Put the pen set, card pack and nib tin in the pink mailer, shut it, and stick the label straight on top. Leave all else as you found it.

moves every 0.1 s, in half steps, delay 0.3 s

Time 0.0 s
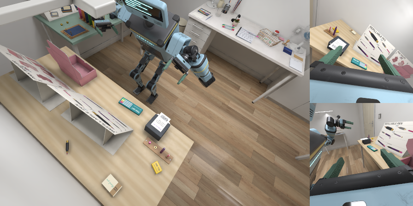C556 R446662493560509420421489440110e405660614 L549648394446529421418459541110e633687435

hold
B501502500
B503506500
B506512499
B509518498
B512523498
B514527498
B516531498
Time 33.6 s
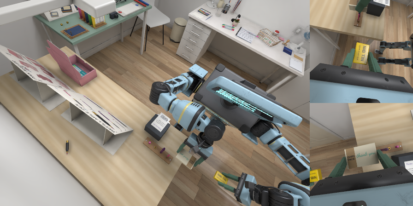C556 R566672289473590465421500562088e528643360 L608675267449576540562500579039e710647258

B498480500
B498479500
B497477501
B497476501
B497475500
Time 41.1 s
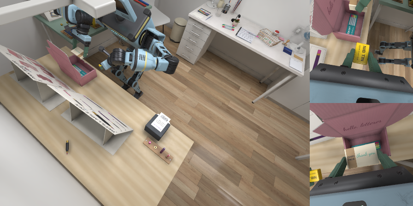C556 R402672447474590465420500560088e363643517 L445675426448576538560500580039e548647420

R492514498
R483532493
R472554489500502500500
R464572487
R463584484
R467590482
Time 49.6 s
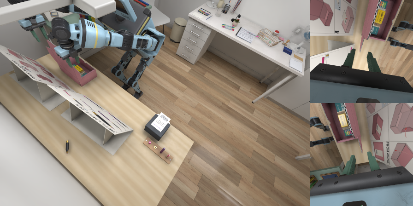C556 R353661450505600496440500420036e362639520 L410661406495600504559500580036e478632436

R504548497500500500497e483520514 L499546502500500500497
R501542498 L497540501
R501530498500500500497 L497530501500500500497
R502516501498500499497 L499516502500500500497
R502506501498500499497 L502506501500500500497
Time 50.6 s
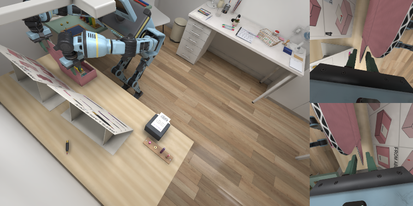C556 R355676449505600496437500423025e356645525 L410676407495600504556500583025e484636430

R517500511499548502497 L506498517499452502497
R516500509497550501497 L505500519497450501500
R517500507498548499497 L504502518497452501497
R517500507498548499497 L501500519499452502500
R519502506498548499497 L498500520501450503497
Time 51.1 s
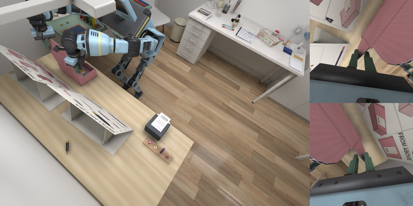C556 R359676452501600492409498459018e353645529 L412676411492600499513502599019e490632429

R520502504498550499500 L497500521499450502500
R521502503498548499497e503488504 L496502520499452502497e503500499
R522502501495548502500 L495504522497452505500e505510491
R523504499492548502497 L495504522495452509497e511506492
R524506502489548503500 L494504524494452511500e508506493
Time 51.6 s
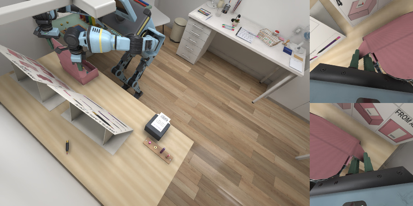C556 R364676454498599490400498503012e352643532 L412676416492600495468502595013e492629430

R522506501489548503497 L492506523494452511497e506508494
R523506499487548502500 L492508523493454512500e504510493
R522510498485546503497 L494510519492454514497e506506494
R524514502478542506500 L496514523488458518500e513502493
R524520506472536510500 L500520525482464524500e518510487
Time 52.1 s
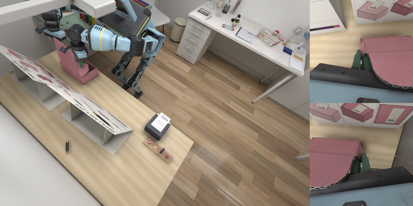C556 R370677454489598483412498547004e352641534 L411677422487598485430502571004e494631428

R524528511466522516500 L503528527473478528500e522524480
R522536514464508524500 L507534524466492529500e521522482
R521542516465500526507 L508540523464500528507e516514488
R519546515467496527500 L508544523466502525500e505506496
R517550514468496526500 L505548519466502525500e492510498
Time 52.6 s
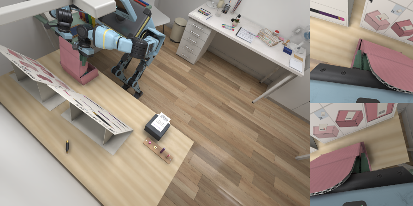C556 R374680457471589464428505569002e349640542 L412680427473588462413495550002e500634424

R513548509469496524500 L503546515469502524500
R511538504476498519500 L499536513477502517500
R509528500483498514519 L497526510484502512519
L494514506493502505500
R500506500
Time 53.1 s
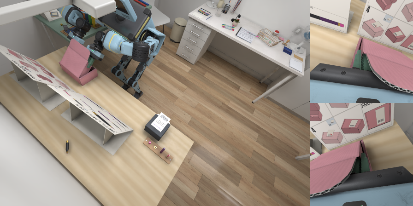C556 R378690462451560436426510566003e346646544 L416691432452560435416490553003e500637423

R500500500500500500500
hold
hold
R503496506502498501500 L510492510497500496500
R507490516 L521480521496504495500
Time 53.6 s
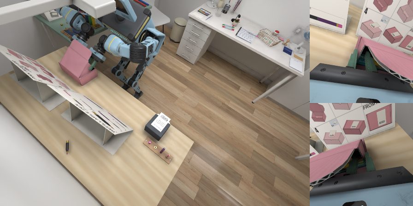C556 R379693461450556434425510565022e346648543 L415692433450556434416489554023e498638423

R514482524503498504500 L533466523495518497500e543496489
R516476529504494505500 L543462512493532496500e586510472
R511474526507488504500 L543466489492544498500e626536462
R498480524509484500500 L534472471495552502528
R486486517510480499500 L530478462505552503500
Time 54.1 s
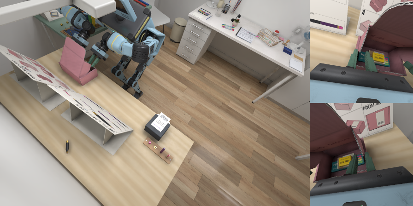C556 R382688467451557433422506562022e346645545 L423685437441555441427495568022e507637421

R479490513511478497500 L527476464520546504500
R476492510511478497500 L514478475544528504500e594538508
R476494507511478497500e484526558 L501480487561508502500
R474496506512480495500 L490484492568496496500
R475498504512482491497 L489484496569492495500
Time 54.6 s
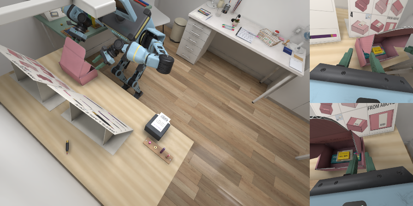C556 R377685471465564431411501546022e342645561 L429679429423560478456475586050e544649418

R475496500512484486497 L489484499571492496500
R478496495512486482500 L489484499571490496500
R481498489514492478500 L488482498572490494500
R484500484514498474500 L488480498571492496500
R488500480514502471500 L488480498571492496500
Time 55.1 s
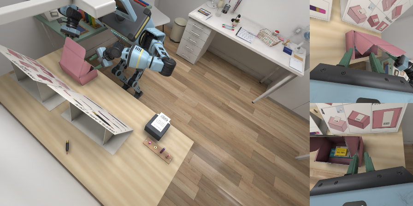C556 R371684471482574435406506533019e340650571 L427674428425565511450433555050e543652417

R491500479514506471500 L489478496571490496500
R493502480513508473500 L489476496569490495500
R494502478513506473500 L487476495569492495500
R492500477513506473500 L487476495569492495500e482522495
R491500479514508471500 L486474492571490496500
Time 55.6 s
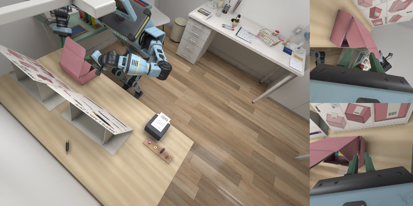C556 R368684466503584446412528539019e340650567 L423668426425547547444417493050e538660415

R493500480513506473500 L487472491568490496500
R493500480513506473500e504500472 L488474489568492496500
R493500480512506475500 L490476490561492497500
R493498484509506480500 L491480491549494498500
R497500489506504485500 L492484493535496499500
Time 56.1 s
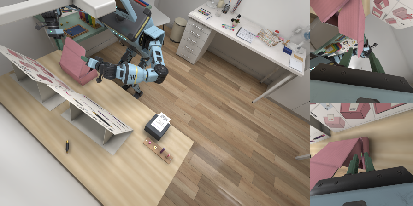C556 R366684460521587456423543547019e341651559 L420661424422517560444439444050e534667414

R497500494505502491500 L495492497523498499500
R499500497502500496500 L498496499512498500500
hold
R500500500
hold
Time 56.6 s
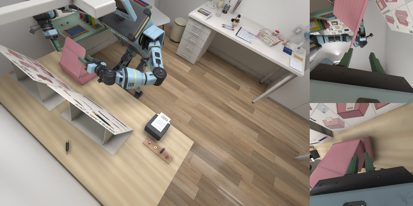C556 R365684458531586460430549552019e341652555 L418658422420499560446459427050e534672414

L501502503
L501506514495500504500
L502510529488500509500
L501514544482500513500
L498518554481498514500
L484514550487500511500
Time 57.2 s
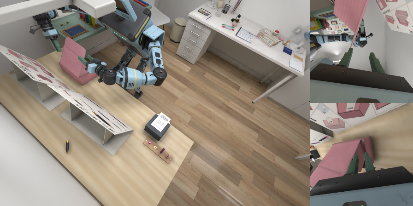C556 R365684458531586460430549552019e341652555 L418659425420499560447455428050e535673414

L469506540
L465500531497500501500
L472500521500500500460
L485500510500500500460
L495502502500500500460
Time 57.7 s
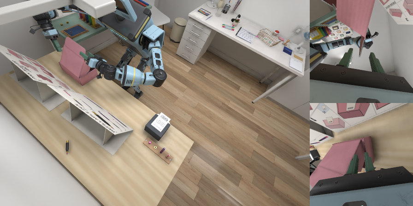C556 R365684458531586460430549552019e341652555 L414662437420499560451444433050e532675414

L500500500500500500465
hold
hold
L502500501
L506506506493500505500
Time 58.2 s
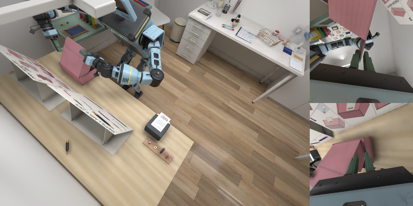C556 R365684458531586460430549552019e341652555 L411662439420499560451444433003e530675413

L509512512485500510500
L515520518476500519500
L517526523466500525500
L519530524460500531500
R503500499500500500540 L517534523456500535500
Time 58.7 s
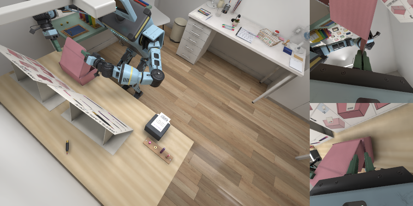C556 R365684458531586460430549551019e341652555 L413664441420499560456433440002e533678414

R511502492500500500540 L514534519453500536500
R521502487500500500540 L512532516453500536500
R531502481500500500540 L509528509453500536500e510528508
R537504479500500500540 L506526506452500537500
R539504478500500500540 L504524502452500537500
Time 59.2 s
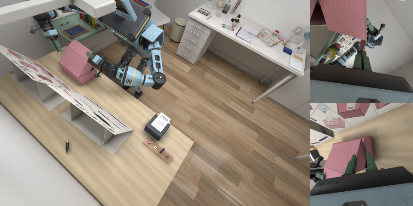C556 R367684456531586460430549552050e342652553 L417673447420500560481405474002e537687416

R538504477500498500531 L500522500453500536500
R534502480 L497522496453500536500
R527502485 L497522496452500537500
R513502493 L496520495455500537500
R504500497 L493518492455500537500
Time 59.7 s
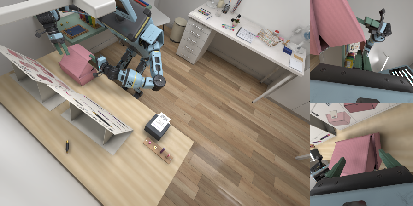C556 R376685451531586460429549551110e344651546 L418679448420500560510401514002e537696419

L491516491459500532500
L493514492464500528500
R500500500 L494510494472500521500
L497506496483500514500
L498502499491500509500
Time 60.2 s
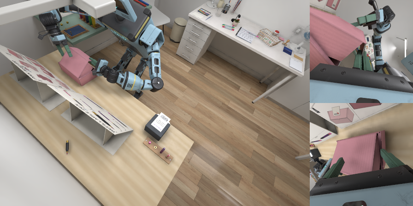C556 R379685449531586460429549551110e344651545 L417684446420500560538423551002e534703421

hold
hold
R501508494 L500496500506500497511
R502514488500502500500 L499492497511500492500
R502520488 L500492496518500487500
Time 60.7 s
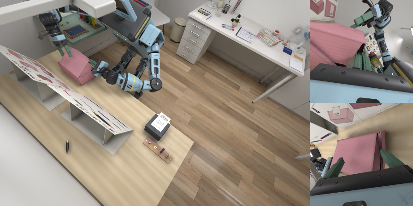C556 R379685449531586460429549551110e344651545 L416685445420501560544433560002e534705422

R500520491 L499490493520500484500
R500520496 L498492495517500486500
R501518498 L503492495512500491517
L515490490507500495500
R500508500 L532486483504500497540
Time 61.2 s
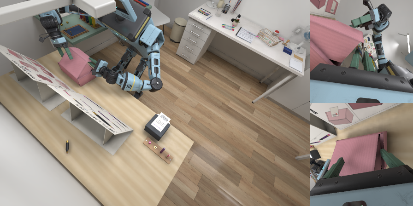C556 R379690447531586460430549552110e344653543 L416683444420500560536420548014e534702421

L553478479498502499540
L565468486492506498540e554466498
Re501496503 L562454516479514500540e541452493
L554444548465520501537
L549440564458524502500
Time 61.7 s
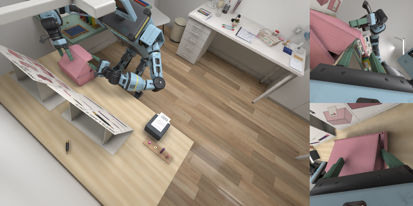C556 R379691447531586460430549552109e344653543 L427677440421502562534419547073e543697420

L543442567456526501500
L518456567457528495500
L487474568458528486500
L454494563461528479500
L433506559463528475500
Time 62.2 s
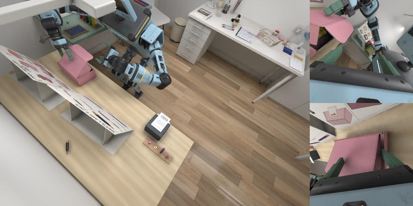C556 R379691447531586459430549552109e344652543 L438663455434524571546438563110e541682416

L423514556464526473500
L423514556464524473500
L428512552466522474500
L435512544469520478500e385432544
L450518525478514486500
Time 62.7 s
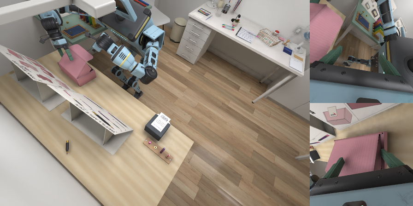C556 R379691447531586460430549552109e344652543 L423663471462561570551451570110e505665415

L465526506489508491500
L478534490
L485538485
L492544489499500502500
L493548492496500503500
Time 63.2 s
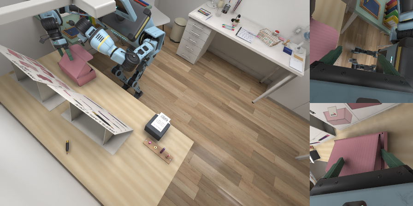C556 R379691447531586459430549552109e344652543 L409669479483578559554457572110e485657423

L493548492493498505500
L491546488492498507500
L487546482488500509500
L483544477484500512500
L485536478483500511500
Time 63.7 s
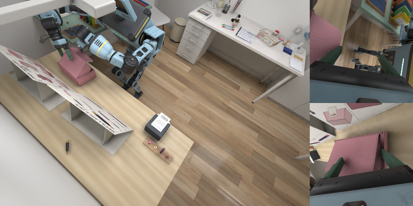C556 R379691447531586459430549552109e344652543 L407680476480580557555461574110e487663421

L487528482485498510500
L493516487
L497506494497500501500
hold
hold
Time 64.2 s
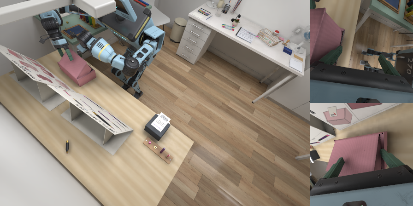C556 R379691447530586459430549551109e344652543 L404690472472584546558477578109e488665420

R502508501502502501500 L498504492495504504500
R504510502504502505500 L496506486488508509500
R506514501509496509500 L493508487482508515500
R508516502512492511500 L491510491478504520500
R510518503513490514500 L495516493474500522500e520484493
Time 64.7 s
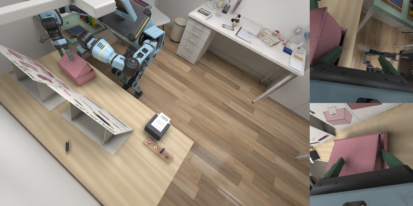C556 R379691447529587460430548552110e345652543 L404691470471585544561481577109e489664420

R510520503514488517500 L497520494470500525500
R510520503514490517500 L497522496470500525500
R510520503512492516500 L499524497472500526500
R508520502511492517500 L500520500473500524500
R507520504513492518500 L501514503478500520500
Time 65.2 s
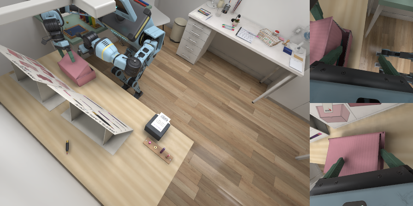C556 R381693447520593470421534552110e348649537 L403697469455586522563514576109e493662419

R507518504511492517500 L506500510485500515500
R505516503511494517500 L514488517491500509500
R505516503512494516500 L521474523494500506500
R506516501510496515500 L527470529
R504514500507498513500 L528472515500500500500
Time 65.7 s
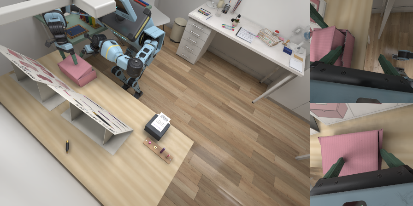C556 R382696447508597479415518549109e352646531 L404699471442581508559536572110e495662418

R502514501508498511500 L530478496
R502514501508500511500 L538476480e545482488
R502516501508500511500 L544472474
R502516501508498511500 L538474477
R502514501507498508500 L527482485
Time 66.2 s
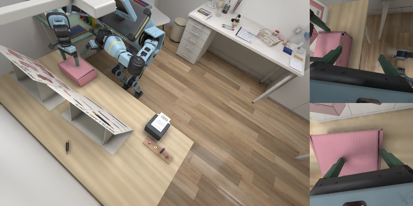C556 R383698447497599486413504549109e356643526 L413692473441580507559537572110e501657417

R502512501504500505500 L514492492
L504498497
hold
hold
R500504500 L514500487505496503500
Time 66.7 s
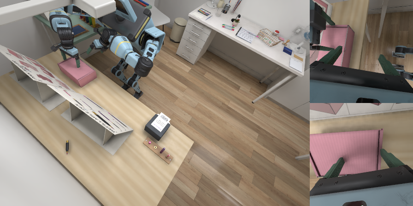C556 R383699447491599489413497549109e358642524 L419688469441580507559537572110e508655415

R502496501 L531500473514494508500
R502486501 L554498457525490514500
R500474500499498502500e504482505 L574498445532484517500e651548499
R498468499494492499500e498482512 L587496434538480519500e679546519
R499468497489486499500 L593496430542480519500e687542546
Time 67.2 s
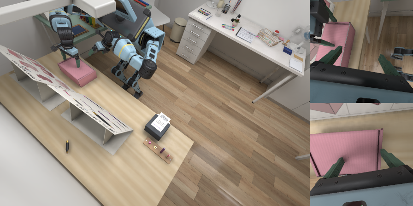C556 R383697447490599490413496548110e358642524 L428687462435574513552531580110e522661413

R499476497487480499500 L595496427546480516500e677534568
R500484496485476498500 L594494424545478513500e660514583
R498490495484476496500 L595494422546476512500
R498488495483476498500 L598494422547474510500
R499488497483476498500 L597494423549474506500
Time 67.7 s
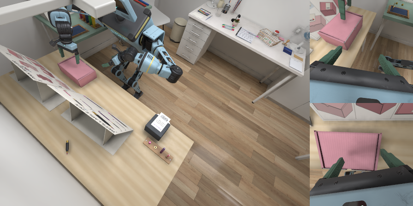C556 R383690447493598479406501535110e356639529 L451686445421557524533506594110e569670427

R497488496483476498500 L597492423551472503500
R496488495483476498500 L597492423550470500500
R496488495483476498500 L598492422551468498500e539488558
R495488497483476498500 L598492422553464495500
R494490499485474498460 L598492417553462491471
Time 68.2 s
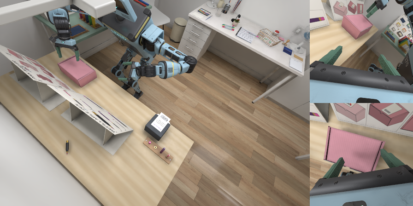C556 R382687445503592462401507510110e350643536 L481684421411540523505459591110e592664450

R491488500485474498460 L597496419552458488500
R489490499485476498460 L596496421552454485500
R488490498483476498460 L597496419553452483500
R487490499485476498460 L596496418550450484500e504484514
R487492499484476500460 L595498420547446485500e501484507
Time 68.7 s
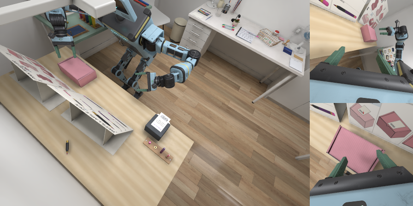C556 R380684445513587452401508487073e346648543 L506682402408539508473425560081e598660461

R487492499484476500460 L597498419547444485500e497480501
R487492502485476498470 L600500418545448488500e492484489
R487492502485476498500 L599504415542450494500e488496475
R488494500485478498500 L599506415540454497500
R491496500487482499500 L596508418537462502500
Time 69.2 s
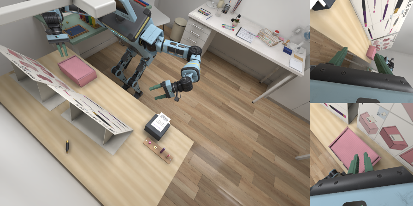C556 R377681445526579444407505464001e342654548 L533681380415551485448415501081e598655462

R493496501491486500500 L583508429534472505500
R496496500494488499500 L565508440527482506500
R496498500494492499500 L552506451521488507500
R497500501496494500500 L541506463517490507500
R500498500497494501500 L522506476511494504500
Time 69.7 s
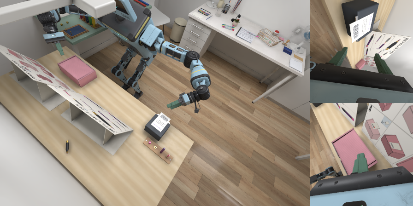C556 R374680445537572441415501448000e341658551 L559682359420555477458421456081e590662448

R500498500 L507504488
L497502496
hold
hold
hold
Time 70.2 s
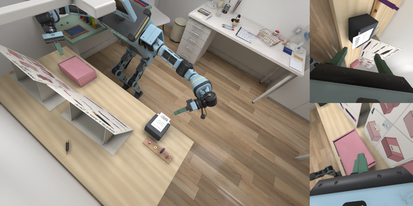C556 R374680445538571441416499445000e341660551 L563683355419554478462423448081e582669437

L489512494500502500500
L480524491500504500500
L471530491
L466530491500502500500
L466528491
L464526491
